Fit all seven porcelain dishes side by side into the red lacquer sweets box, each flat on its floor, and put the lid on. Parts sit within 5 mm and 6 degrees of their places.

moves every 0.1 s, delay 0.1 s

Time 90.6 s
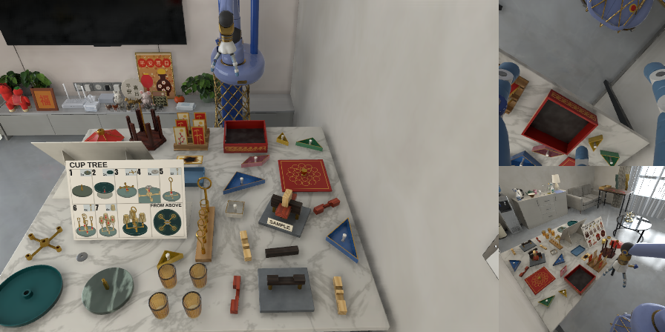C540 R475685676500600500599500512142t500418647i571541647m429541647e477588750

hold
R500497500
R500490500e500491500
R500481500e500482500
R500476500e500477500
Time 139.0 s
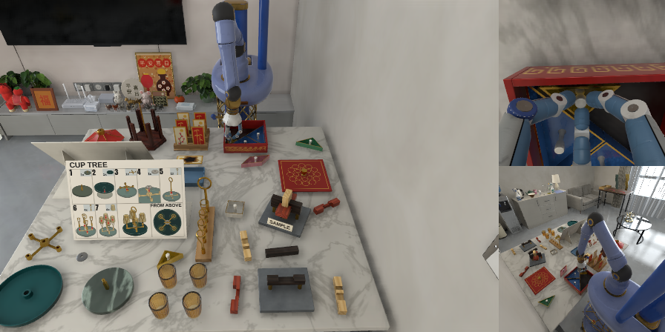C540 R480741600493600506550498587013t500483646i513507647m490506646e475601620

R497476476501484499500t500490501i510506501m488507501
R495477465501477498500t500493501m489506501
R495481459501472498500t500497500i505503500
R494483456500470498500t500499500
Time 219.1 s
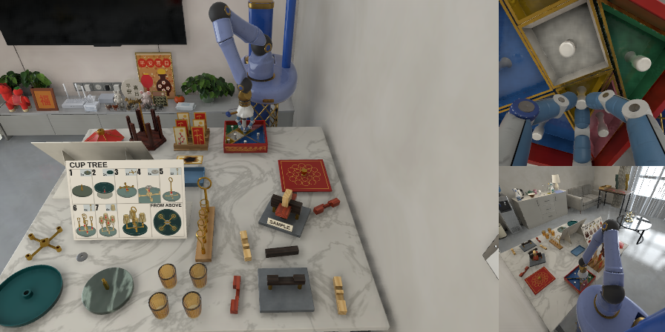C540 R497742618501600501509499600009t500485646i512507645m492505646e469607642

R500497500t500499500i501501500m499501500
R500492500t500498499i502501499m498501499
R501486499t500497500m498501500
R507480493t500492500i507504500m490506500
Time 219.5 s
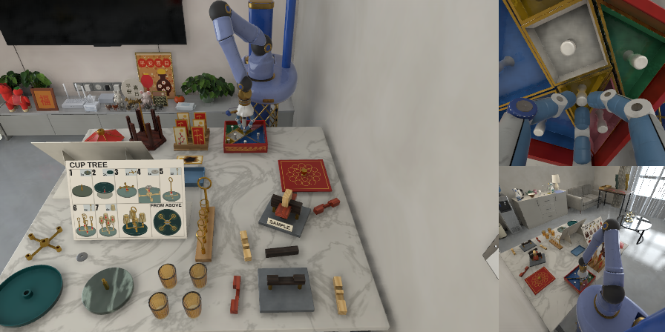C540 R497739618501600501509499600014t500483646i514508645m490506646e470604644

R514479485t500487501i512507502m484509501
R522484474t500487500i513508501m484509500
R530492466500499500500i509505501
R534498461t500496500m494503500
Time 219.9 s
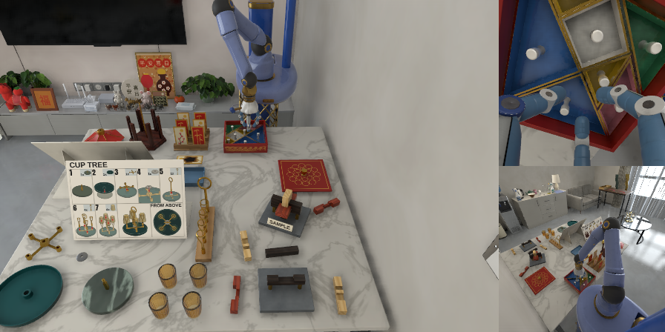C540 R506732608501600501509499600044t500469646i526515646m475515646e474603642

R536500459
R536499459e513519472
R536499459e515520472
R536500460e518520473
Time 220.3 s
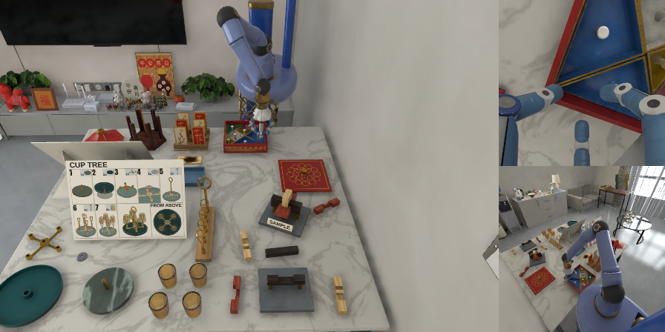C540 R519732593501600501509499600048t500467646i527516646m472516646e479608632

R536500459499499500500e522520474
R536500459e524521475
R536499459e525522476
R536499459e527523477
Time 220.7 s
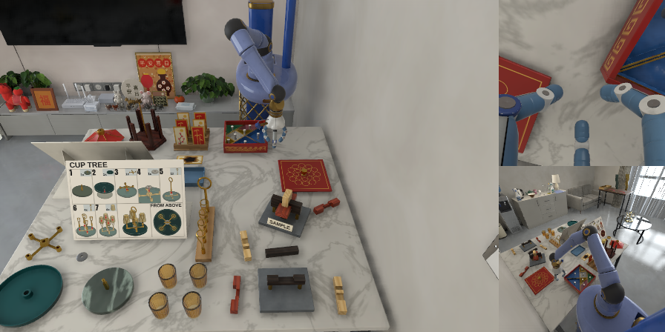C540 R534732576501600502508498600048t500467646i527516646m472516647e487617621

R536500459498500500500e529524478
R536500459
R535500459
R535500459
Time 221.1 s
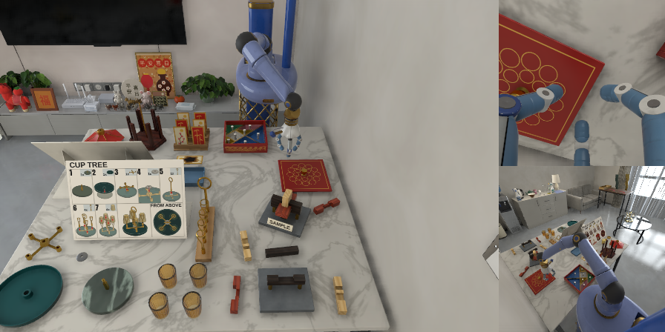C540 R549732558501600501508499600048t500467646i527516646m472516647e499628611

R534501460498499501500
R530506466
R523511473
R513514483
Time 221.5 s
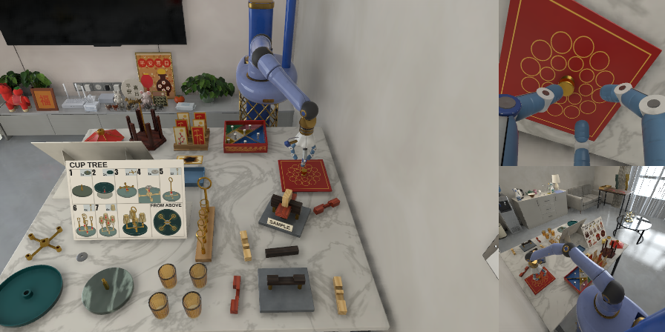C540 R563734543500600501507499600048t500467646i528516646m472516647e516642605

R505513491
R501508497
hold
hold
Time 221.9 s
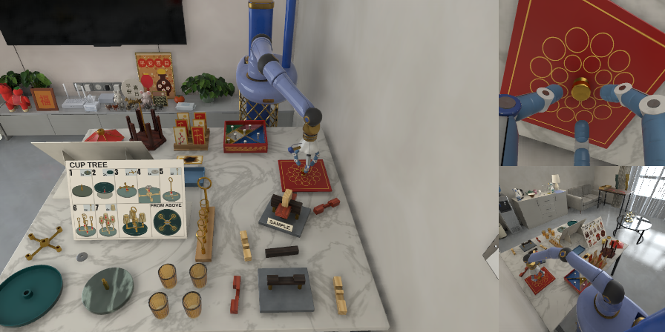C540 R565738540500600500506500600048t500467646i528516646m472516647e523649604

hold
hold
R499508500t500502500i498499500m502499500
R498516500t500508500i493496500m507496500
R498517500t500512500i490494500m510494500
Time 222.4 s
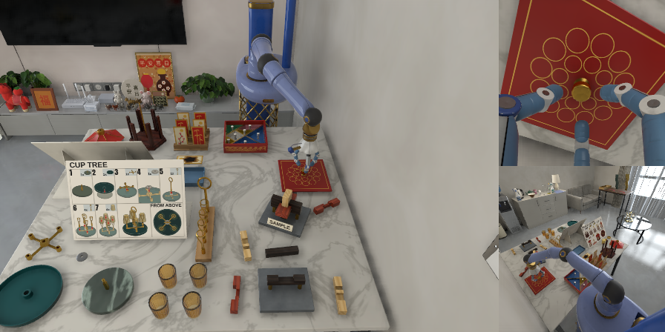C540 R565741540500600500507500600046t500469646i527515646m473516647e523651604

R499512500t500512500i490494500m510494500
R500507500t500509500i493496500m508496500
Rt500505498i493496497m507496497
Rt500511494i486492492m514492492
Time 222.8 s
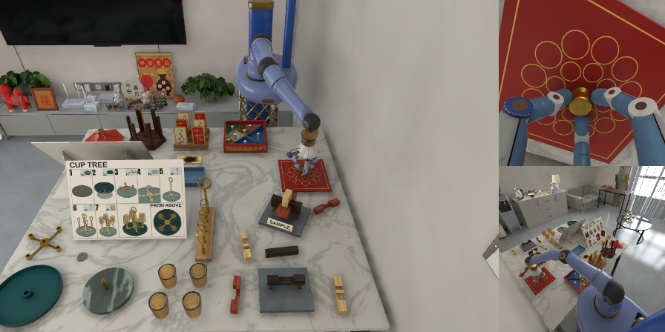C540 R564745540500600500507500600024t500479647i517510647m483510647e523653604

Rt500519489i477487484m522487484
Rt500520489i477486484m522487485
Rt500513493i484490490m515491491
Rt500512494i486490491m513492492
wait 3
R500498500
hold
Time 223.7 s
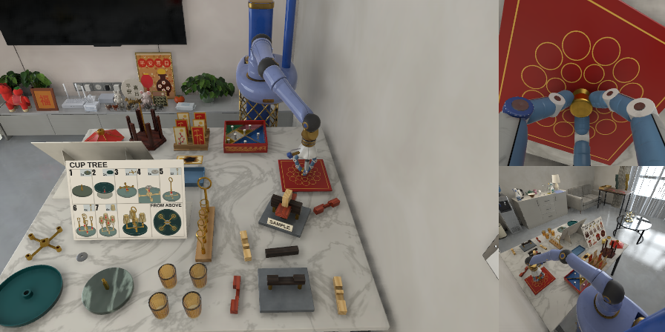C540 R564745540500600500507500600019t500481645i515509645m486508645e523653604

hold
R500490500
R499480501
R498468503
